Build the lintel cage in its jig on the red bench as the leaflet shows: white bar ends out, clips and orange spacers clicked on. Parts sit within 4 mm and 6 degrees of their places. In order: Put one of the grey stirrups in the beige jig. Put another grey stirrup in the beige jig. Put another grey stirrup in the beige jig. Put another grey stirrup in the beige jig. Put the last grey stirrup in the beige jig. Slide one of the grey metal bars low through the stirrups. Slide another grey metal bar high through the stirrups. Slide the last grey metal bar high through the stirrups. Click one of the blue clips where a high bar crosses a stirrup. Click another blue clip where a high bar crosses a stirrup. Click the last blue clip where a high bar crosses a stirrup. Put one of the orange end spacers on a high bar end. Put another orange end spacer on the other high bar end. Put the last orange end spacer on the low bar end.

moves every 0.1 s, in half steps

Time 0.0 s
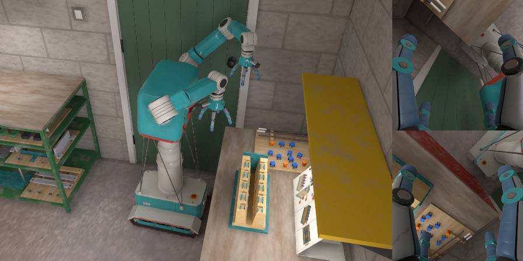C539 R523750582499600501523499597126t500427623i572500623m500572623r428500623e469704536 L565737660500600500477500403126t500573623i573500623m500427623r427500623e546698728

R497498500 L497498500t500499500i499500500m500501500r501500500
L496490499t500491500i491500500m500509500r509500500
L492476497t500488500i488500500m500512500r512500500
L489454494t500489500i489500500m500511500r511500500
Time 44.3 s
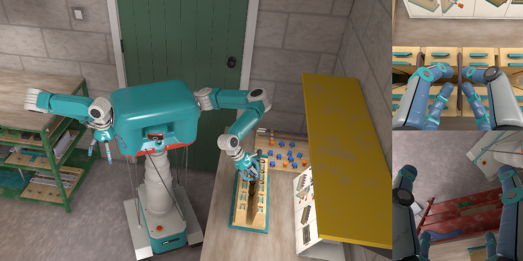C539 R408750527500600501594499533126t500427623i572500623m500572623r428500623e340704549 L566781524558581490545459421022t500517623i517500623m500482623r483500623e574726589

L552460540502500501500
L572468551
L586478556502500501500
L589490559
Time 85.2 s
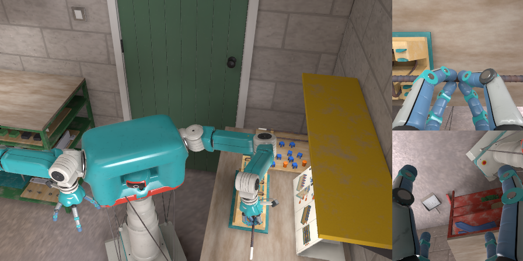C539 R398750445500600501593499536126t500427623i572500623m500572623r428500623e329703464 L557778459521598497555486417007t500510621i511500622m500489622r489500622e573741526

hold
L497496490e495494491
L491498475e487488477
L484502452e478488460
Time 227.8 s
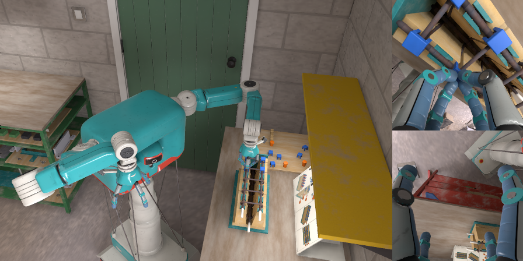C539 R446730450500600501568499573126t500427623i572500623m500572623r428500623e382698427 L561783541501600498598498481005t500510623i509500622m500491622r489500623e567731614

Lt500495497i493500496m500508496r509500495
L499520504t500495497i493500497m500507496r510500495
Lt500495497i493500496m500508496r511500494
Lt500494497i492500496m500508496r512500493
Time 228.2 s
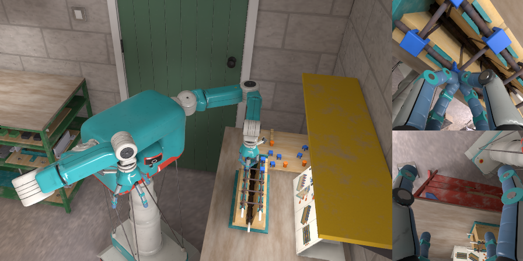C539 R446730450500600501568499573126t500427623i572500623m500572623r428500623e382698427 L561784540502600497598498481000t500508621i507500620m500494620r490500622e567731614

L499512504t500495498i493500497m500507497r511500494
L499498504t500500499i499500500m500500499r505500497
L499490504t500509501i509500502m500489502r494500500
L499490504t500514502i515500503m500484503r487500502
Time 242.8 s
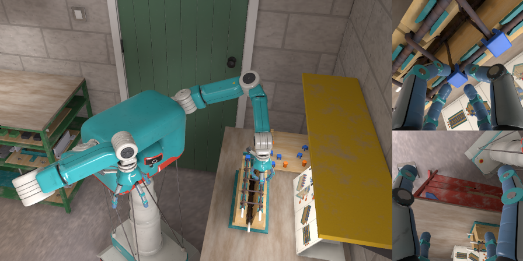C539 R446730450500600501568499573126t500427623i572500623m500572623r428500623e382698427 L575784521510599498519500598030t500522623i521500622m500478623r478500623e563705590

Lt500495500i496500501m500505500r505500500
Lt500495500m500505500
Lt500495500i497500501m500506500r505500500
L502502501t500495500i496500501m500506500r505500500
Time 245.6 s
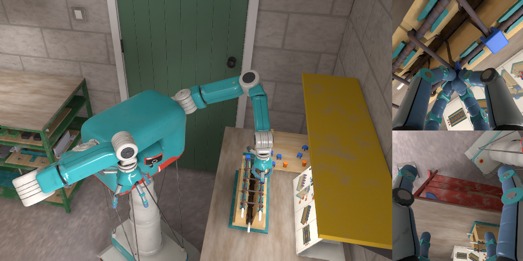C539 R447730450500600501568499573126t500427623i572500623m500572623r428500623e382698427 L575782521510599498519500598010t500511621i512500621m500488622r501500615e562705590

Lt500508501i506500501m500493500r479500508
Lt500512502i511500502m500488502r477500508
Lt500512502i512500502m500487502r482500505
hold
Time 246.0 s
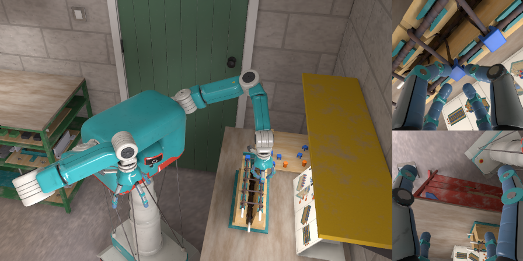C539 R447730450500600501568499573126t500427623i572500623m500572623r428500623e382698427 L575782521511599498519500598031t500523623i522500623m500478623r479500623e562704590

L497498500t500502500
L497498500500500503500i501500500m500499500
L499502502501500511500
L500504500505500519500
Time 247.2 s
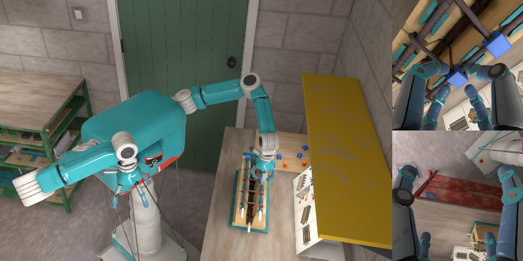C539 R447730450500600501568499573126t500427623i572500623m500572623r428500623e382698427 L575784521500600500519500598034t500524623i524500623m500476623r477500623e563707589

hold
L499498502t500495500i495500500m500505500r506500500
hold
Lt500495500i495500500m500505500r506500500
Lt500495500i495500500m500505500r506500500
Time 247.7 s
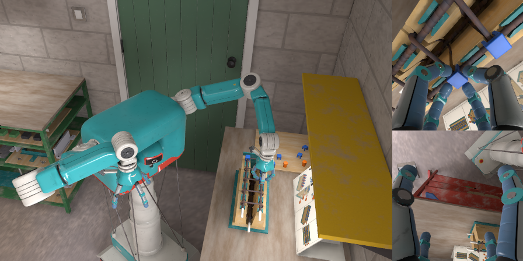C539 R447730450500600501568499573126t500427623i572500623m500572623r428500623e382698427 L575784521500600500519500598024t500518623i519500623m500481623r482500624e563707589

Lt500495500i495500500m500505500r506500500
Lt500495500i495500500m500505500r504500500
Lt500499500i497500500m500501500r501500499
Lt500495497i492500496m500509496r510500495
Lt500490494i485500492m500516491r518500490
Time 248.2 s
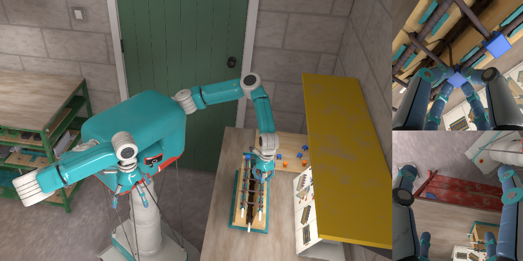C539 R447730450500600501568499573126t500427623i572500623m500572623r428500623e382698427 L575784521500600500519500598018t500515623i516500623m500483624r484500624e563707589

Li486500492r517500491
L499496502r516500492
L499494502i487500493m500514493
L499490502
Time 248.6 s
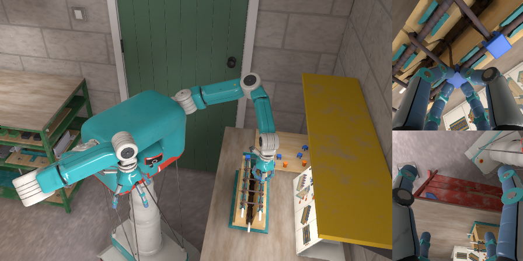C539 R447730450500600501568499573126t500427623i572500623m500572623r428500623e382698427 L575784521500600500519500598017t500514623i515500623m500484623r485500623e563707589

L499486502i486500492m500515492
Lt500489494i484500491m500517491r518500490
L499492502t500488494i482500490m500519490r520500489
Lt500488493i481500489m500520489r521500488
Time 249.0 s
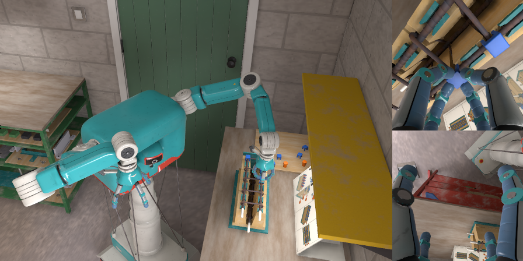C539 R447730450500600501568499573126t500427623i572500623m500572623r428500623e382698427 L575783521500600500519500598017t500514623i515500623m500484623r485500623e563707589

hold
hold
L499502502t500494497i490500495m500510495r511500495
L499508502t500500501i499500500m500501500r501500500
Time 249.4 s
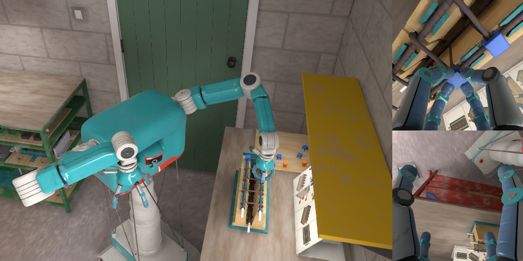C539 R447730450500600501568499573126t500427623i572500623m500572623r428500623e382698427 L575784521500600500519500598018t500515623i516500623m500484623r485500623e563707589

L499506502t500502500i501500500m500499500r499500500
L499498502t500503500i503500500m500498500r497500500
L499480502t500503499i504500499m500497499r497500499
L501462506t500506500i507500500m500493500r493500500
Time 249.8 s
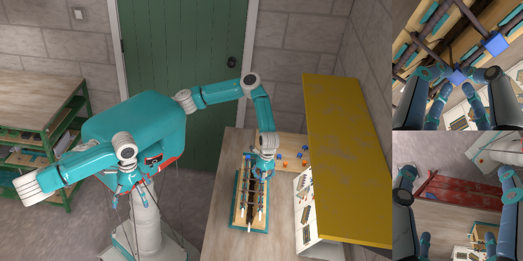C539 R447730450500600501568499573126t500427623i572500623m500572623r428500623e382698427 L575782521500600500519500598024t500518623i519500623m500481623r482500623e563707589

L509456517i505500500m500495500r494500500
L520464533t500504500
L536478555497498500500t500502500
L549488574496498499500i501500500
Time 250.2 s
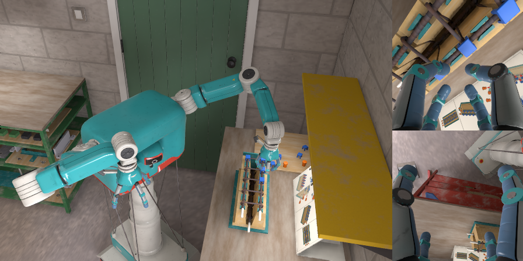C539 R447730450500600501568499573126t500427623i572500623m500572623r428500623e382698427 L581776530500600498518502598033t500523623i523500623m500477623r477500624e563705597

L557496587496498499500
L559500591
L553508594500498500500e490508565
L548516595500496500500e488510561
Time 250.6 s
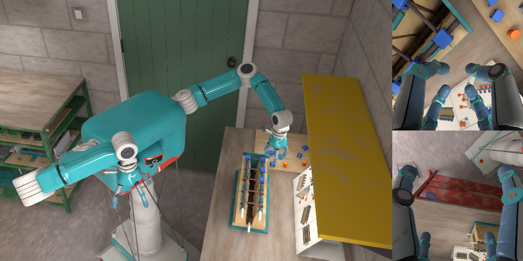C539 R447730450500600501568499573126t500427623i572500623m500572623r428500623e382698427 L594777551500600497516503599033t500523623i524500623m500477623r476500624e561707613

L542526596502496501500e489516557
L538536595e490518548
L536540594503498500500
L537538592504496501500
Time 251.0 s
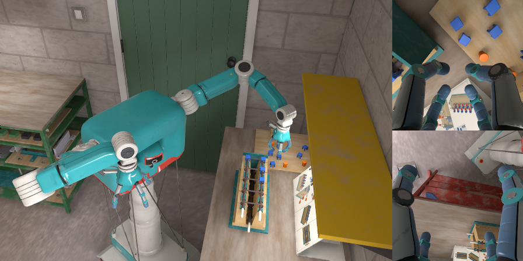C539 R447730450500600501568499573126t500427623i572500623m500572623r428500623e382698427 L603786572500600498514502599033t500523623i524500623m500477623r476500624e559711625

L539536591
L539538586501498498500
L533542569
L522546547501500498500
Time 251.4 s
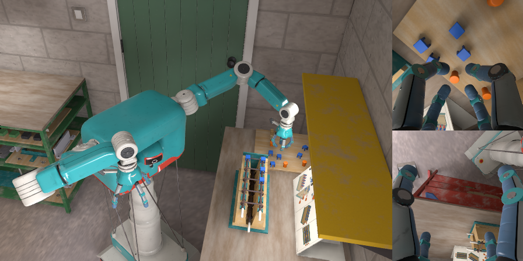C539 R447730450500600501568499573126t500427623i572500623m500572623r428500623e382698427 L611795588500600499513501599033t500523623i524500623m500477623r476500624e558715631

L510540523503500500500
L503530510
L500514503
L499502502
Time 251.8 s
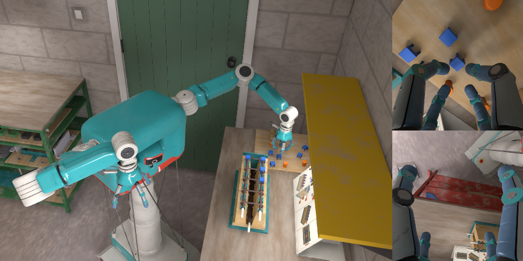C539 R447730450500600501568499573126t500427623i572500623m500572623r428500623e382698427 L612801590500600500513500599033t500523623i524500623m500477623r476500624e559717629

hold
hold
L499508502
L499522502
L497536500500498500500
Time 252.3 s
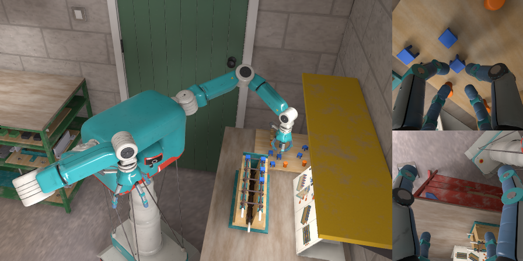C539 R447730450500600501568499573126t500427623i572500623m500572623r428500623e382698427 L612804590500600500512500599033t500523623i524500623m500477623r476500624e559718629

L498542499
L500536500
L499526502
L499512502
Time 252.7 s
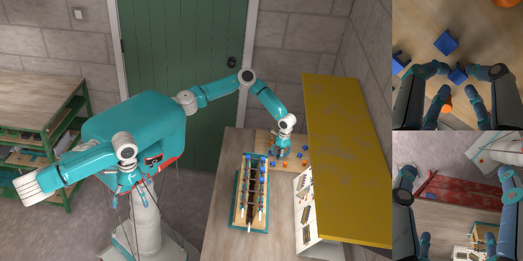C539 R447730450500600501568499573126t500427623i572500623m500572623r428500623e382698427 L611812590500600500512500599033t500523623i524500623m500477623r476500624e561721627

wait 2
L499498502
Lt500496500i496500500m500504500r505500500
Lm500505500r506500500
Lt500496500i496500500m500505500r506500499
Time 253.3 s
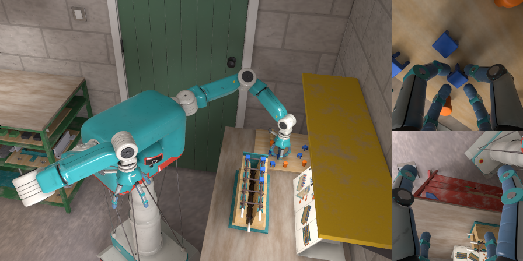C539 R447730450500600501568499573126t500427623i572500623m500572623r428500623e382698427 L611813590500600500512500599028t500521623i521500623m500479623r479500624e561722627

Lt500496500i495500500m500506500r506500499
Lt500496500i495500500m500505500r506500500
Lt500496500i495500500m500506500r505500500
Lt500499500i499500500m500502499r501500500
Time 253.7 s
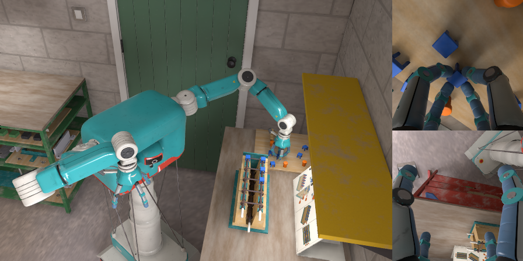C539 R447730450500600501568499573126t500427623i572500623m500572623r428500623e382698427 L611813590500600500512500599020t500517623i518500624m500484624r484500624e561722627

Lt500495497i492500496m500509495r508500495
Lt500490495i485500492m500516491r515500491
Lt500487493i480500489m500520489r519500489
hold
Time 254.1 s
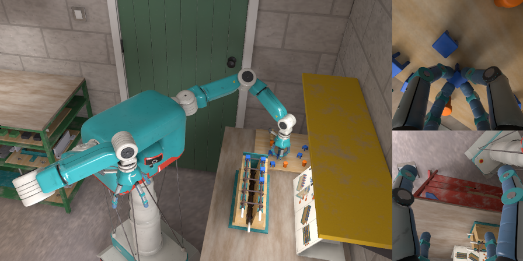C539 R447730450500600501568499573126t500427623i572500623m500572623r428500623e382698427 L611813590500600500512500599017t500516622i516500623m500485623r486500622e561722627

L497494500i482500490m500518490
L498490499
L500482500
L500472500e495486504
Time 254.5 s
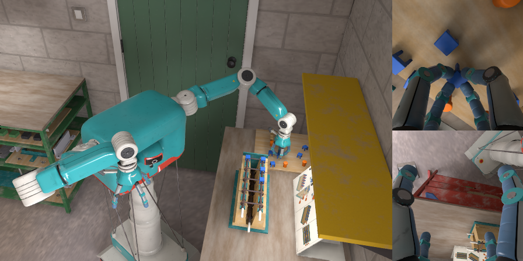C539 R447730450500600501568499573126t500427623i572500623m500572623r428500623e382698427 L611810590500600500512500599017t500515622i516500623m500485623r486500622e561721627

L501448496502506494500e491476508
L501428488505512491500e485472516
L496424482507522488500e485474516
L490432474507530485500e485476516
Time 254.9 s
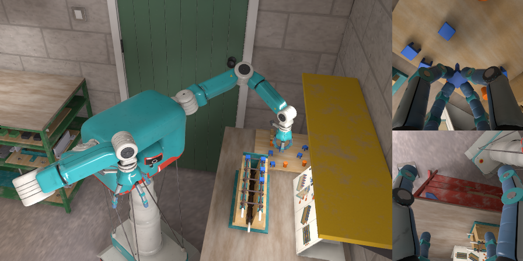C539 R447730450500600501568499573126t500427623i572500623m500572623r428500623e382698427 L611796587508600504524494597017t500515622i516500623m500485623r486500622e558715630

L475444468503534490500e484480518
L458452463499536494500
L450456464498536499500
L450456464497538500500
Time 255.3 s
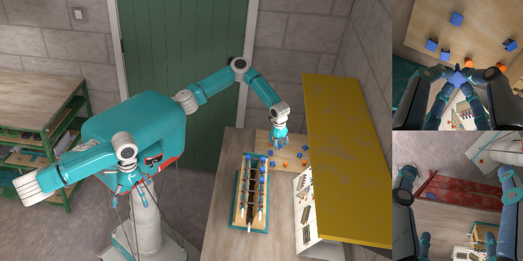C539 R447730450500600501568499573126t500427623i572500623m500572623r428500623e382698427 L602786579513599500549493587017t500515622i516500623m500485623r486500622e554712634

L449456461497538500500
L449458461497536500500
L449458461496536502500
L450456464496538502500
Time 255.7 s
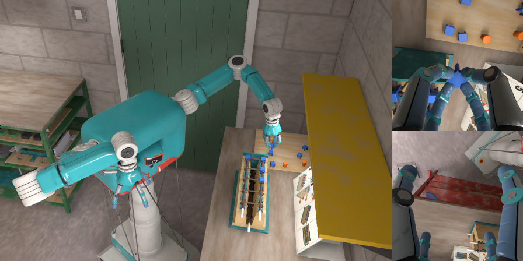C539 R447730450500600501568499573126t500427623i572500623m500572623r428500623e382698427 L591776570512599494572495569017t500515622i516500623m500485623r486500622e552710636

L450456464497538500500
L449458461497536500500
L449460461497536500500
L451460462497538500500
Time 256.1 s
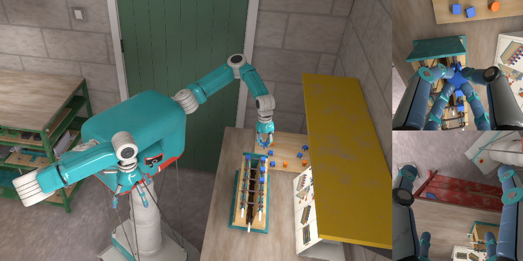C539 R447730450500600501568499573126t500427623i572500623m500572623r428500623e382698427 L580768561510599489589496546017t500515622i516500623m500485623r486500622e552708636

L451466462499538502500e503482482
L454474462499536502500
L456486459502536501500
L458498460506536502500
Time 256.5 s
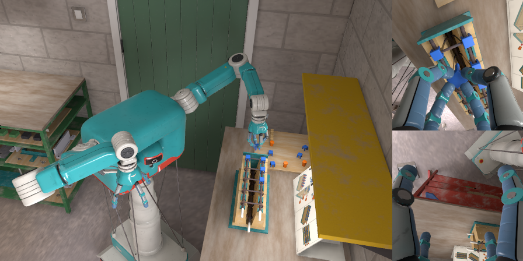C539 R447730450500600501568499573126t500427623i572500623m500572623r428500623e382698427 L570764552506599488598496519017t500515622i516500623m500485623r486500622e553705631

L462512461508536503500
L465524460508536503500
L468538463510536503500
L471546465513532503500
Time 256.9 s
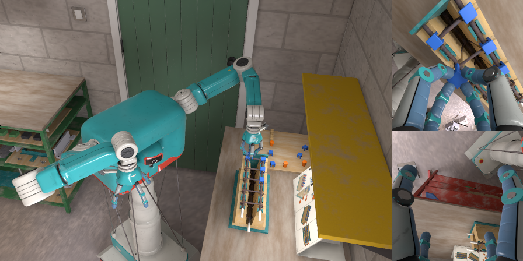C539 R447730450500600501568499573126t500427623i572500623m500572623r428500623e382698427 L563771544501600495600498492017t500515622i516500623m500485623r486500622e558704620

L481540472512524501500
L488526483507514501500e508498463
L494512495
L497500500500502500500
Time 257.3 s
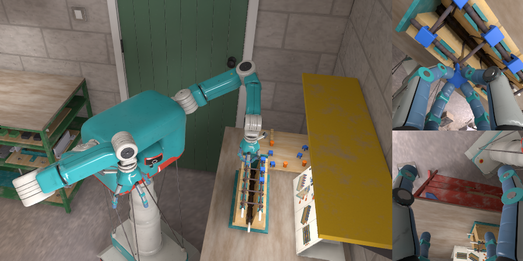C539 R446730450500600501568499573126t500427623i572500623m500572623r428500623e382698427 L560776541500600500598500482017t500515622i516500623m500485623r486500622e561704611

hold
hold
L500506500
L498516499
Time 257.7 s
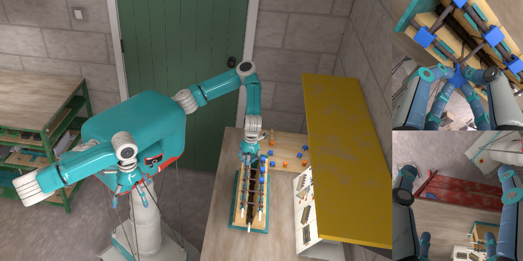C539 R447730450500600501568499573126t500427623i572500623m500572623r428500623e382698427 L560777541500600500598500482017t500515622i516500623m500485623r486500622e561704611

L498526499
L500532500501498498500i482501489r518501490
L500528500
L500520500i482501490r518501490
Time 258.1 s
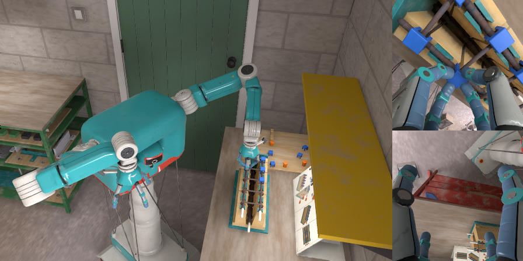C539 R447730450500600501568499573126t500427623i572500623m500572623r428500623e382698427 L561784540501600500598499483017t500515622i516500622m500485623r486500622e562706609

L499508502498500499500
Lt500491495i486501493m500514493r514501493
Lt500497499i495500498m500505498r505500498
Lt500501500i501500500m500499500r499500500
Lt500502500i502500500m500498500r498500500
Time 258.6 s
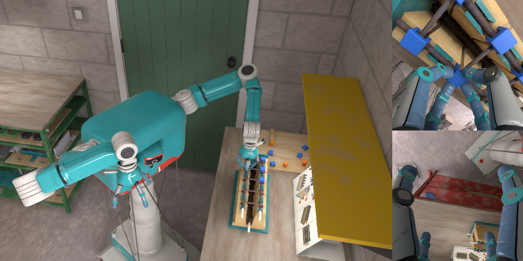C539 R447730450500600501568499573126t500427623i572500623m500572623r428500623e382698427 L560785540501600500598499483019t500516623i517500623m500484623r485500623e562707609

Lt500503500i503500500m500497500r497500500
Lt500504500i504500500m500496500r496500500
Lt500506500i506500500m500493500r493500500
Li504500500
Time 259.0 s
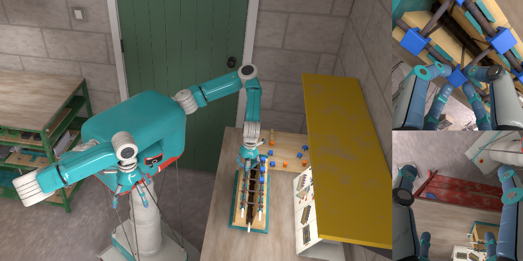C539 R447730450500600501568499573126t500427623i572500623m500572623r428500623e382698427 L560785540501600500598499483028t500521623i521500623m500480623r481500623e562707609

hold
hold
L500496500i501500500
L500488500r499500500
